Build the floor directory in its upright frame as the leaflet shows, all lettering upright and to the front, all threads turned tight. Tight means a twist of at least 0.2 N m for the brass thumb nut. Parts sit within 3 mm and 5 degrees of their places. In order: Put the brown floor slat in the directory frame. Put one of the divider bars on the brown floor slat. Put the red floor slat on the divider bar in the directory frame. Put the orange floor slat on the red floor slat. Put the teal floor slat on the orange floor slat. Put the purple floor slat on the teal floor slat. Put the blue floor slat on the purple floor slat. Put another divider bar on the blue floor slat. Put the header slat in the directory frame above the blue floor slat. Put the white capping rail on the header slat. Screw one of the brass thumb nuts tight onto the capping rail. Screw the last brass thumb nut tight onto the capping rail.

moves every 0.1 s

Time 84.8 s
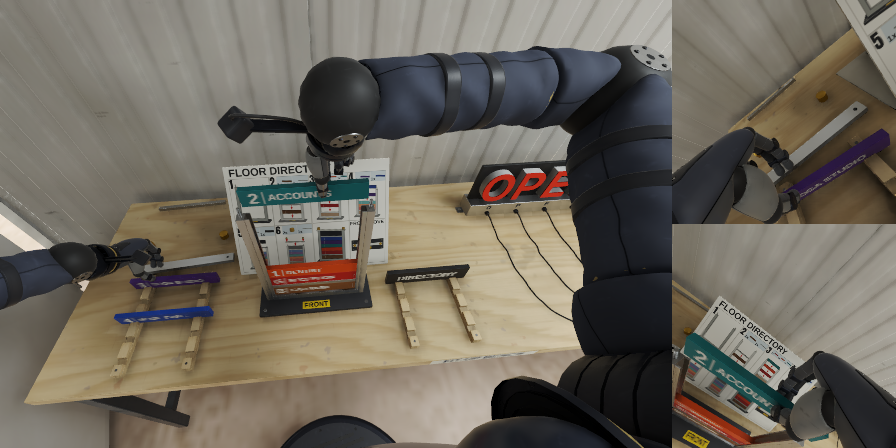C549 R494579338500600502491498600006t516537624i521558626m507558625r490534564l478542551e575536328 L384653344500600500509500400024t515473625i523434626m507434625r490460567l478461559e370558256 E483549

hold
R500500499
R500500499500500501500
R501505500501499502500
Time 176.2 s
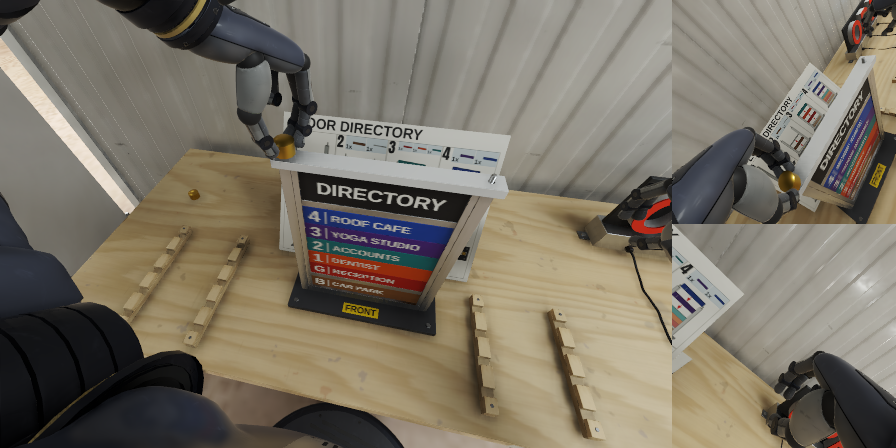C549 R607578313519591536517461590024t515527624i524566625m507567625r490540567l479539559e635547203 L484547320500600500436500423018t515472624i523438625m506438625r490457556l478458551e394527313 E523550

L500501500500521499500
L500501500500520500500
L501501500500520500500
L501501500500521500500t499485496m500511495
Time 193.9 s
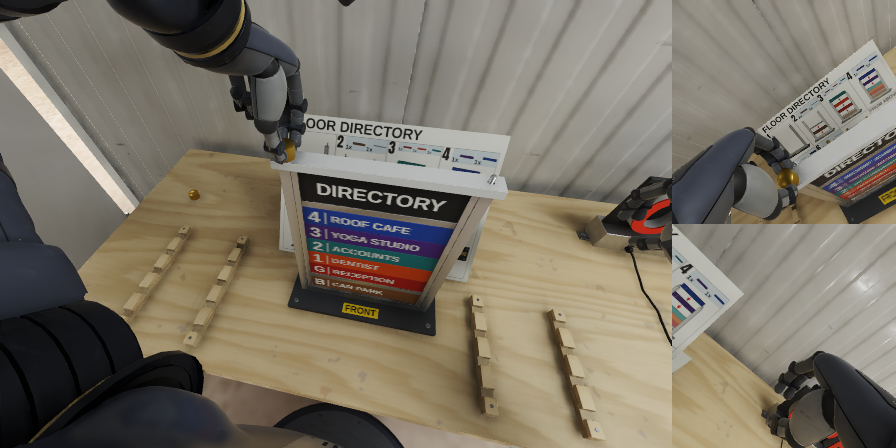C549 R607578313519591536517461590024t515527624i524566625m507567625r490540567l479539559e634547203 L484548319500600500479500402017t515466624i524435625m506433625r490460564l478461558e403517316 E523550

Lt504467484i497517494m500518492r500500497
L500500500l501499498
Lr500500497l501500498
Ll500500498
Lr500499497l500500498
L500501500
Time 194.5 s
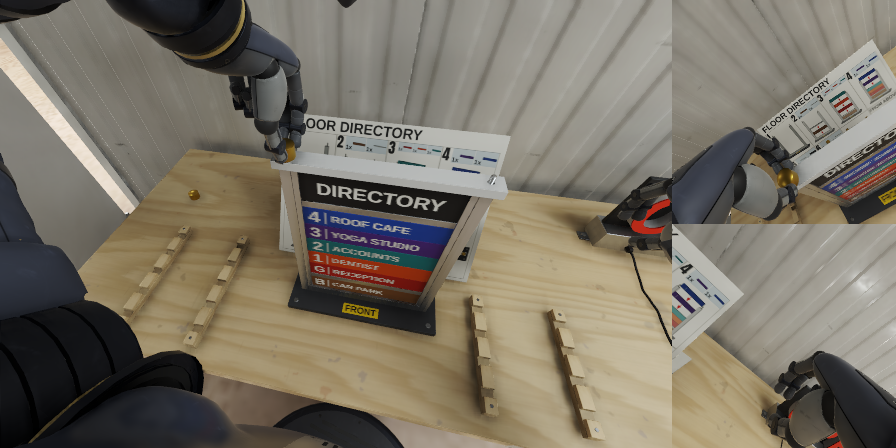C549 R607578313519591536517461590024t515527624i524566625m507567625r490540567l479539559e634547203 L484548319500600500479500402017t515466624i523435625m506433625r490459558l479460554e403518316 E523550

Lr500499498l500499498
hold
hold
Lr500499499l500499499
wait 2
Lr500503504
hold
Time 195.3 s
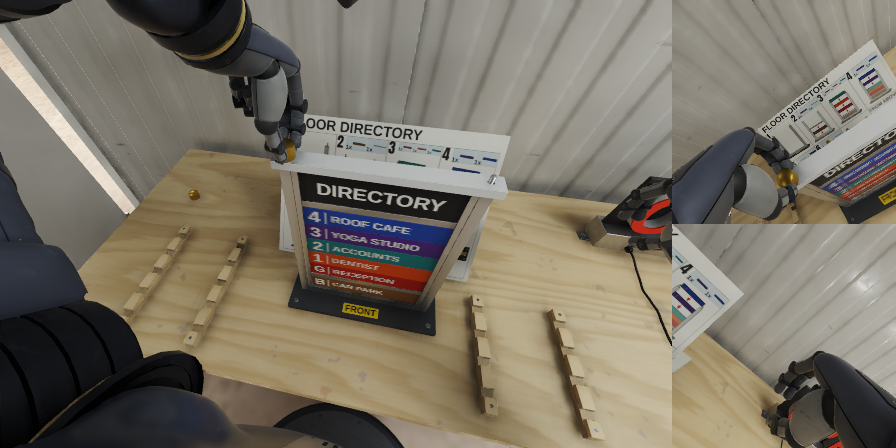C549 R607578313519591536517461590024t515527624i524566625m507567625r490540567l479539559e634547203 L484548319500600500479500402017t515466624i523435625m506433625r490460559l478458551e403518316 E523550

Lr500503503
Lr500503503
Lr500503503
Lr500503503
hold
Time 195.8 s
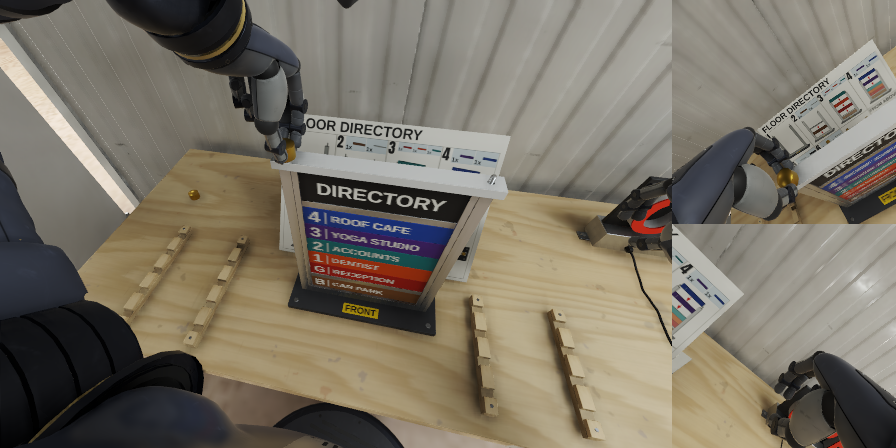C549 R607578313519591536517461590024t515527624i524566625m507567625r490540567l479539559e634547203 L484548319500600500479500402017t515466624i523435625m506433625r491465564l478458551e403518316 E523550

hold
hold
L499501500500508500500
L499501500500516500500
L499501500500520500500
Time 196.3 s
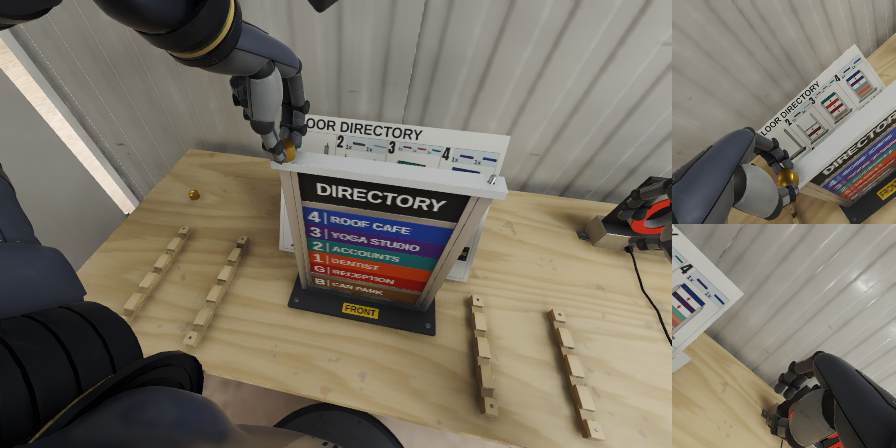C549 R607578313519591536517461590024t515527624i524566625m507567625r490540567l479539559e635547203 L484548319500600500465500406017t518466624i523434625m506433625r491465564l478458551e400520315 E523550

L500501499500520500500
L501501499500521500500e485514493
L501501499500521500500
L501500498500521499500
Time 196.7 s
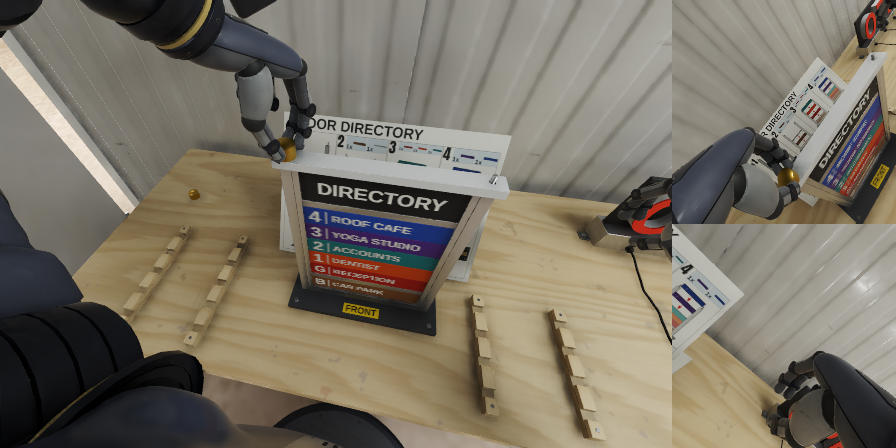C549 R607578313519591536517461590024t515527624i524566625m507567625r490540567l479539559e635547203 L484548319499600501440500420016t520465623i523434625m505434625r491465564l478458551e395526313 E523550

L501501498499521499500
L501501497500521500500
L501500497500521500500
L501500497500521500500
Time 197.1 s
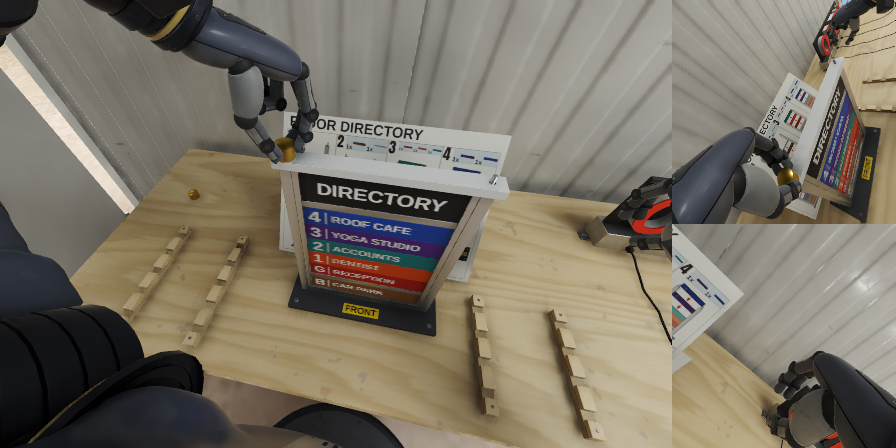C549 R607578313519591536517461591024t515527624i524566625m507567625r490540567l479539559e635547203 L483548319500600500419500441015t523464623i522434625m505435624r491465564l478458551e391532311 E523550

L501500496500521500500
L501500496500521499500
L500499496500522499500r500501501
L500499497500521500500
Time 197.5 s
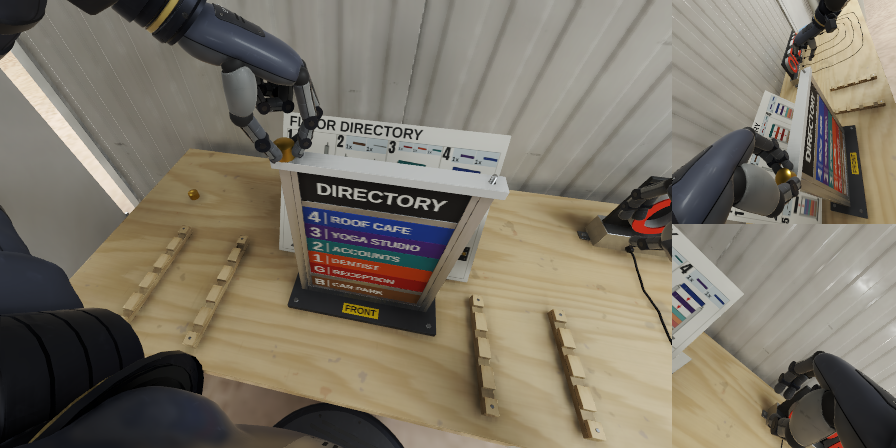C549 R607578313519591536517461591024t515527624i524566625m507567625r490540567l479539559e635547203 L483548318500600500406500467011t524461622i523435625m505433625r491466565l478458551e389536311 E523550

L499499497500521500500t496473486i498515495m501518492
L499499497500521499500t494474487e499502499
L499499497500521499500t493475488
L499499497500521500500t492476488m501517492
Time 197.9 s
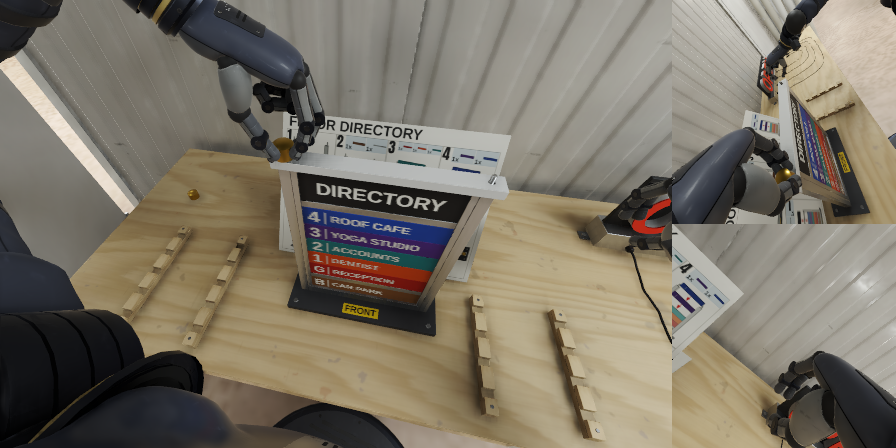C549 R607578313519591536517461591024t515527624i524566625m507567625r490540567l479539559e634547203 L483548318500600500400500491010t526459622i522436625m505433625r491466565l478458551e389537311 E523550

L498499497500522500500
L497498502500521500500t493484491
L496498503500519500500t494486492
L496498503500512499500
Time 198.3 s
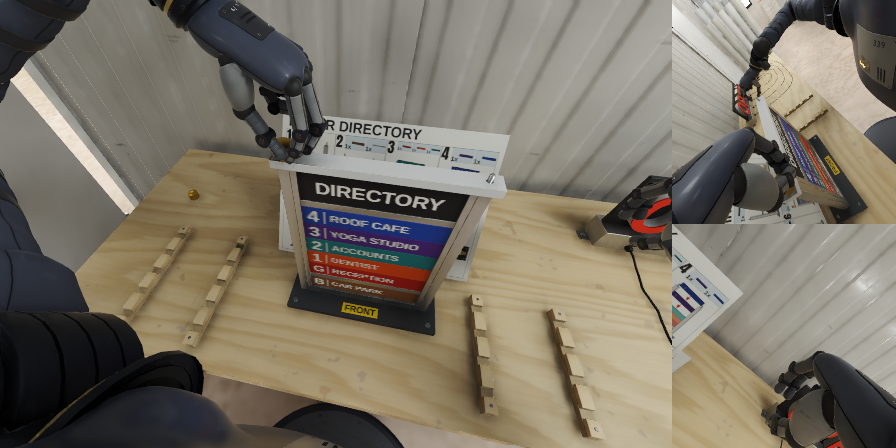C549 R607578313519591536517461590024t515527624i524566625m507567625r490540567l479539559e634547203 L483548318500600500403500524000t524448617i521441623m507436624r491466565l478458551e391538315 E523550

hold
hold
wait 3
L498500501500500500500
hold
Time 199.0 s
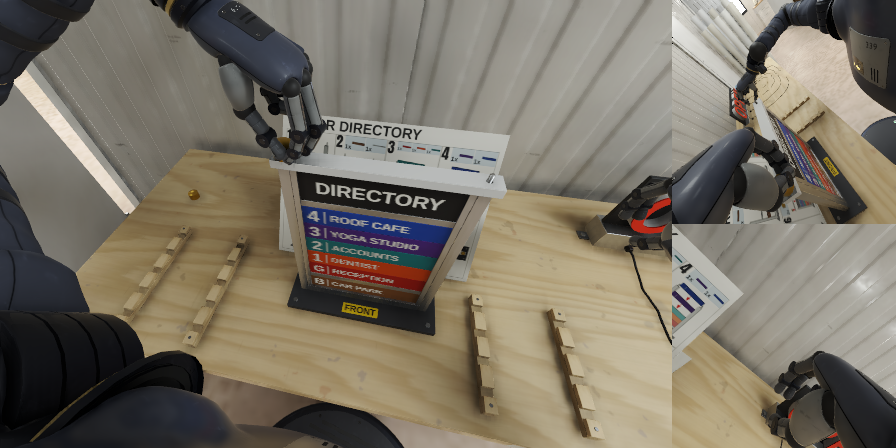C549 R607578313519591536517461590024t515527624i524566625m507567625r490540567l479539559e634547204 L483548318500600500403500526000t523448617i521440624m508436624r491466565l478458551e392538315 E523550

L498500502
hold
hold
Lt494498499i501500501m499504500r500496501l501502504
Lt493532507i502487502m499489502l501503508
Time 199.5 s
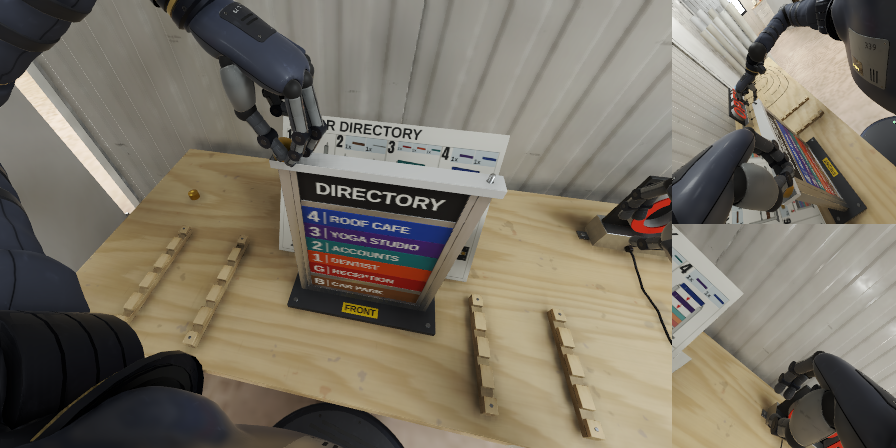C549 R607578313519591536517461590024t515527624i524566625m507567625r490540567l479539559e634547204 L483548317500600500404500526000t522448617i522438625m507437624r491464565l479460554e392538315 E523550

Lt492534507m499487502
Lt491538507m499488501r500498500
Lt495519501m500498500
Lt499502501r499498500
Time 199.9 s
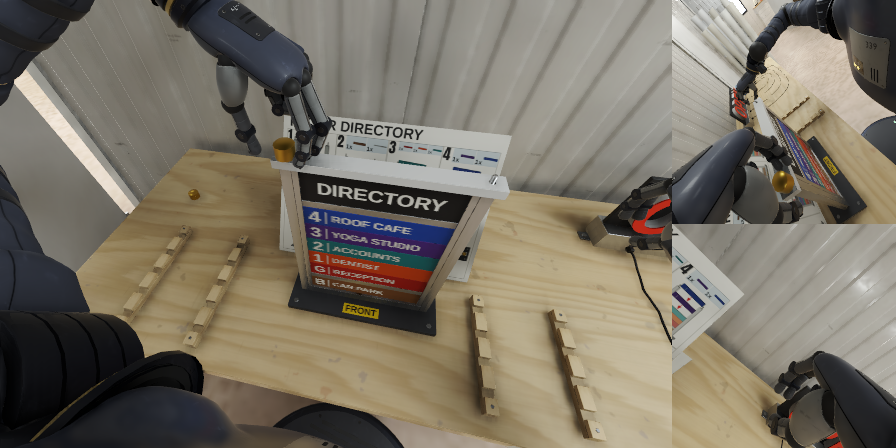C549 R607578313519591536517461590024t515527624i524566625m507567625r490540567l479539559e635547203 L483548318500600500403500526044t513486624i523427626m506425626r491461566l479461559e392538315 E523550

Lt501494500i500501500m500503500
hold
hold
L500492500
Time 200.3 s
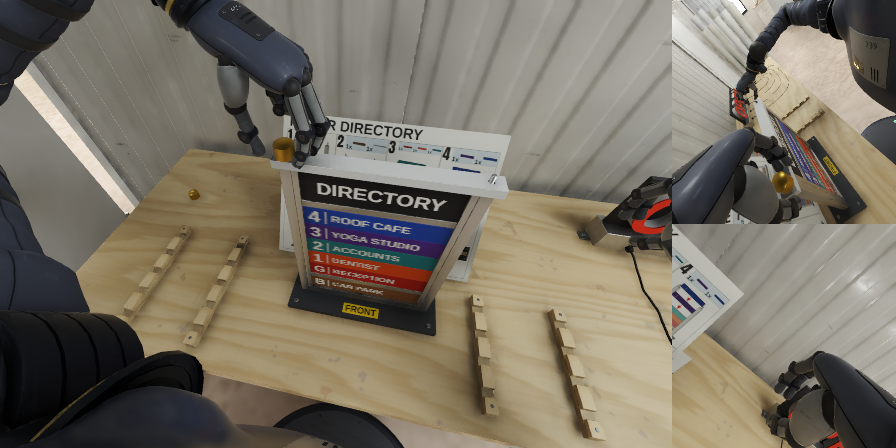C549 R607578313519591536517461590024t515527624i524566625m507567625r490540567l479539559e635547203 L483548318500600500403500526036t514479624i523428626m506428626r490460566l479461559e392538315 E523550

L500485500500499500500
L501485500500494500500
L501491501500488500500
L500496501500483500500
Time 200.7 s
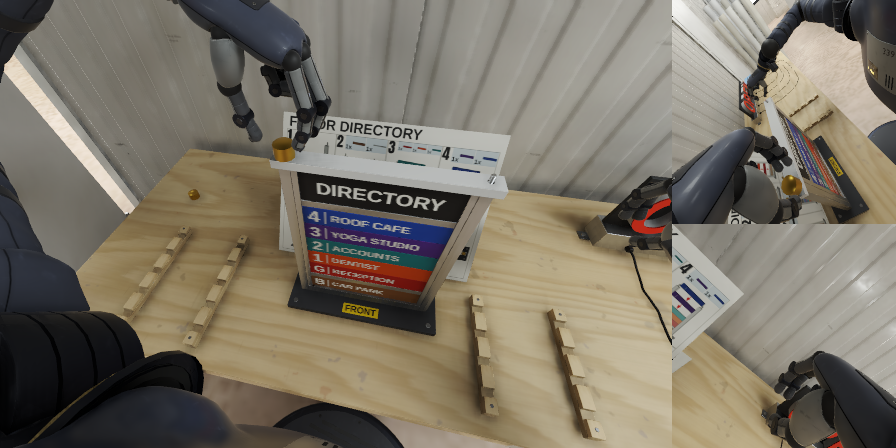C549 R607578313519591536517461590024t515527624i524566625m507567625r490540567l479539559e634547203 L483543318500600500401500514036t514479624i523428626m506428626r490460566l479461559e393536315 E523550

L499498500500481500500
L500499500500481500500
L501499500500481500500
L501499501500481500500
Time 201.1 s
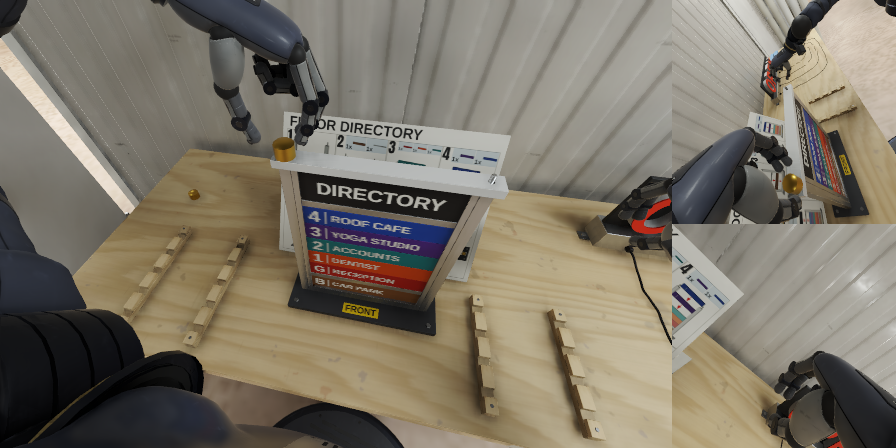C549 R607578313519591536517461590024t515527624i524566625m507567625r490540567l479539559e634547203 L483542318500600500401500486036t514479624i523428626m506428626r490460566l479461559e391535313 E523550

L500499501500480500500
L500499500500480500500e497493495
L500499500500481500500
L500499501500481500500
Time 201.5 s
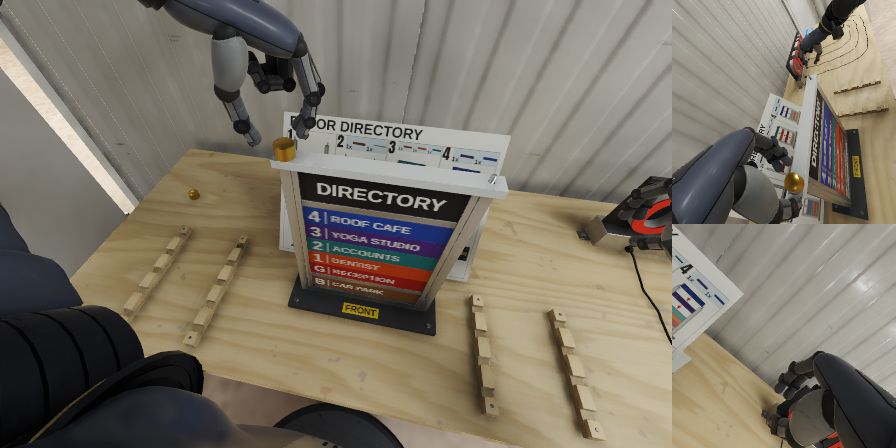C549 R607578313519591536517461590024t515527624i524566625m507567625r490540567l479539559e635547203 L483542319500600500409500458036t514479624i523428626m506428626r490460566l479461559e390532312 E523550

L500499501500481500500
L501499501500481500500
L501499500500480501500
L501500500500480501500
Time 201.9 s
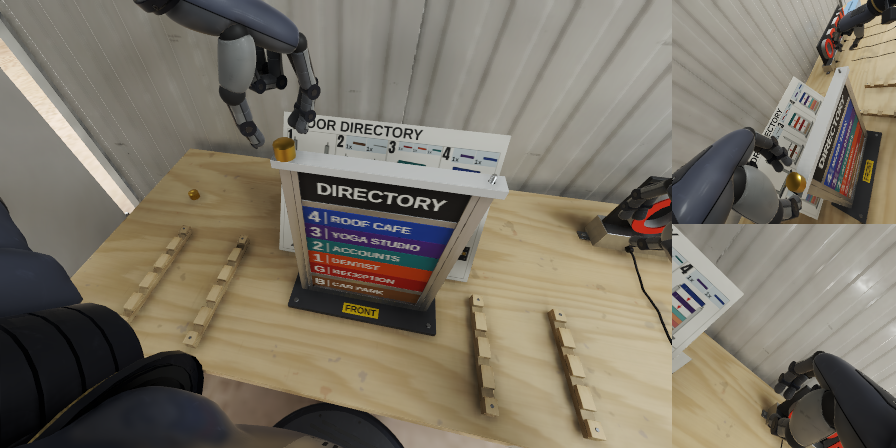C549 R607578313519591536517461590024t515527624i524566625m507567625r490540567l479539559e635547203 L483542319500600500425500434036t514479624i523428626m506428626r490460566l479461559e392529312 E523550

L500499501501481500500
L500499501500481500500
L500499500500481500500
L501500500500481500500e510484501
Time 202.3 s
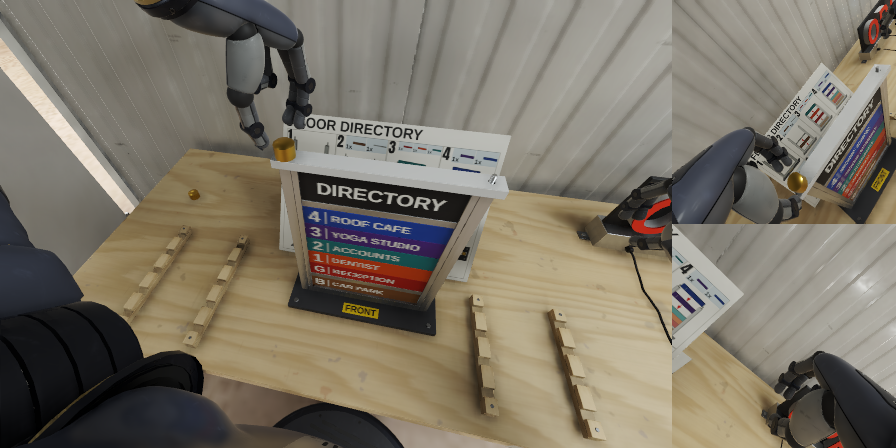C549 R607578313519591536517461590024t515527624i524566625m507567625r490540567l479539559e635547203 L483541319501600500447500415036t514479624i523428626m506428626r490460566l479461559e396524313 E523550

L501499501500481501500
L500499501500482501500
L500499501500484500500
L500500500500490500500
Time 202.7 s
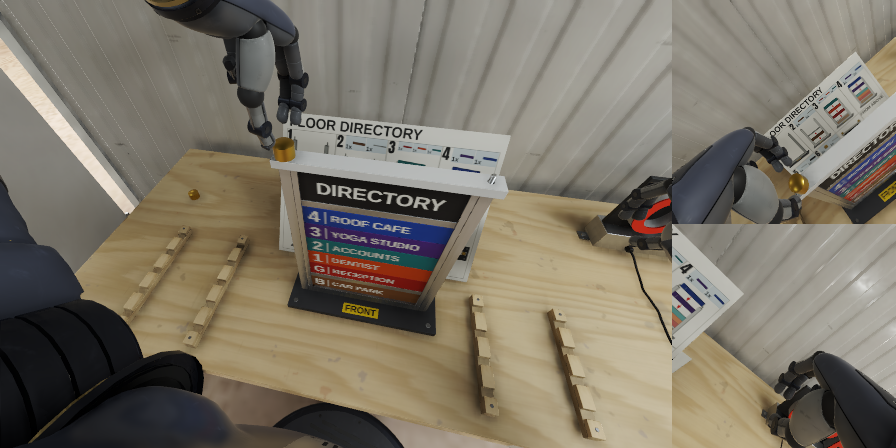C549 R607578313519591536517461590024t515527624i524566625m507567625r490540567l479539559e634547203 L483541320500600500467500405036t514479624i523428626m506428626r490460566l479461559e400518314 E523550

L500500500500495500500
L500500500500497500500
L500500500500498500500
L500500500500498501500
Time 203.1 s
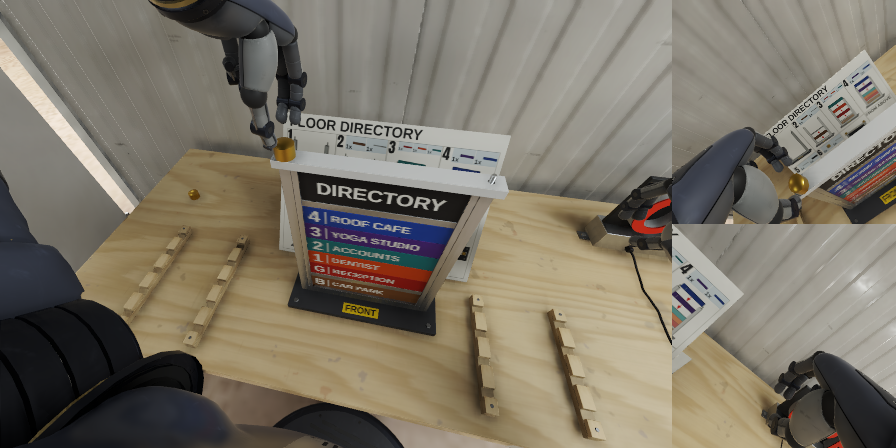C549 R607578313519591536517461590024t515527624i524566625m507567625r490540567l479539559e634547203 L484541320500600500473500404036t514479624i523428626m506428626r490460566l479461559e401517314 E523550

L500500500500498500500
L500500500500498500500
L500500500500498500500
L500499500500498500500
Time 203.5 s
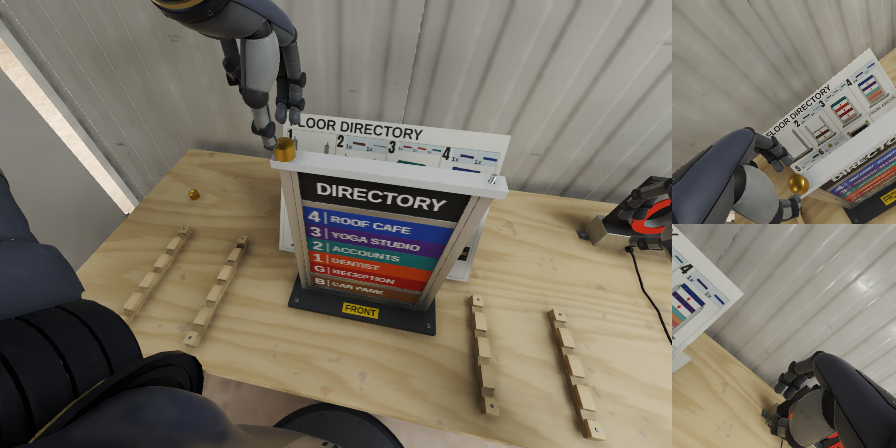C549 R607578313519591536517461590024t515527624i524566625m507567625r490540567l479539559e635547203 L484541320500600500476500403036t514479624i523428626m506428626r490460566l479461559e402516314 E523550

L500499500500497500500
L500500500500497500500
L500500500500498500500
hold
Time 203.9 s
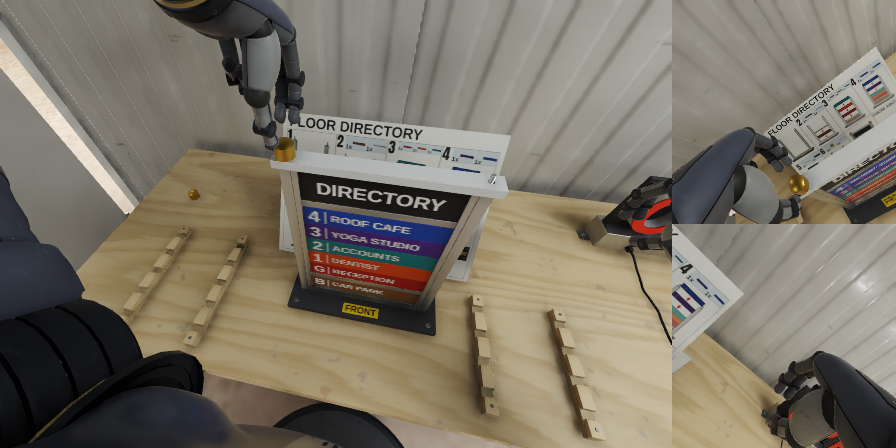C549 R607578313519591536517461590024t515527624i524566625m507567625r490540567l479539559e634547203 L484541320500600500480500402036t514479624i523428626m506428626r490460566l479461559e403515315 E523550

hold
L500507499
L501513498
L501515497
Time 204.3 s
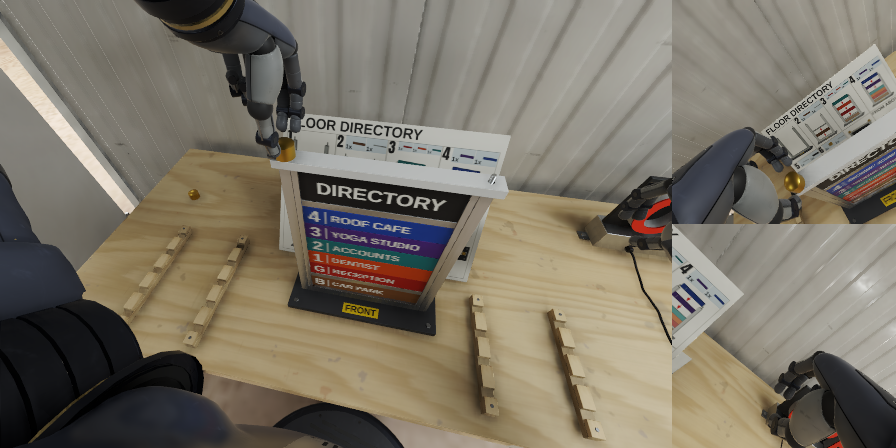C549 R607578313519591536517461590024t515527624i524566625m507567625r490540567l479539559e634547203 L484545319500600500480500402036t514479624i523428626m506428626r490460566l479461559e403516315 E523550

L500513498
L500507499
L500502499
hold
hold
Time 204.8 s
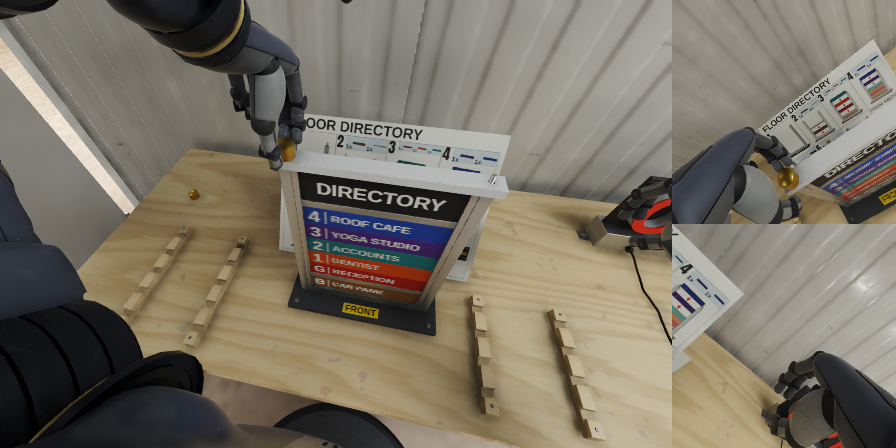C549 R607578313519591536517461590024t515527624i524566625m507567625r490540567l479539559e634547203 L484547319500600500480500402036t514479624i523428626m506428626r490460566l479461559e403517315 E523550

Lt501496500i500505500m500505500
Lt501495500i500506500
Li500506500m500506500
L500500500t500495500i500501500m500501500
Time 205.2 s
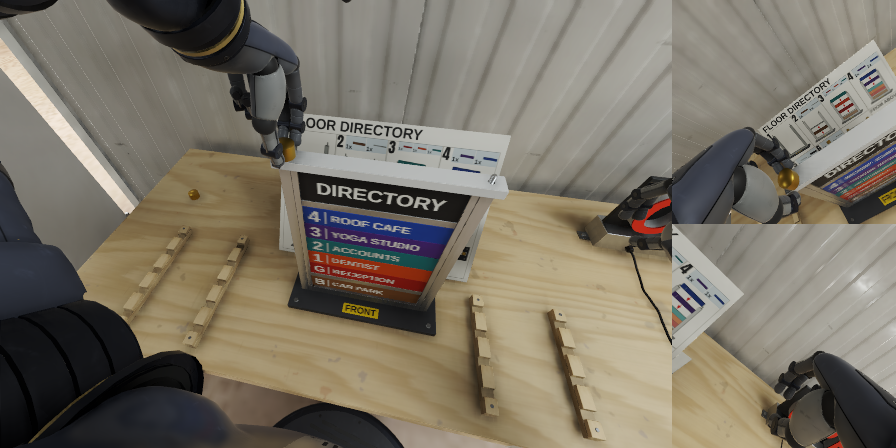C549 R607578313519591536517461590024t515527624i524566625m507567625r490540567l479539559e634547203 L484547319500600500480500402027t515475624i524433626m506432626r490460566l479461559e403517315 E523550

Lt500496500m500500499
Lt500495500
Lt500496500
Lt500496500
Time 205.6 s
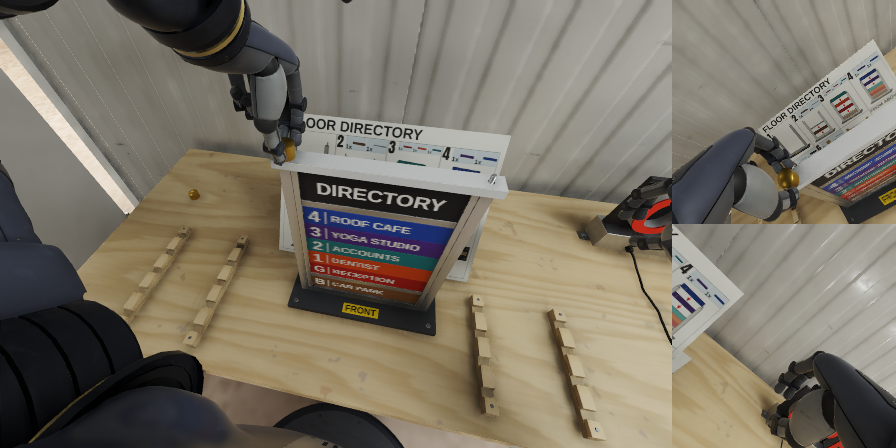C549 R607578313519591536517461590024t515527624i524566625m507567625r490540567l479539559e634547203 L484547319500600500480500402023t515469624i524432626m506431625r490460566l479461559e403517315 E523550

L500500500t500496500
Lt500499500i500502500
Lt501487496i499509498m500507498r500499499l500500499
Lt502474489i498515495m499513495r500500497l500500498
Lt504466483i498519493m499517493r500500497l501500497
Lr500500497
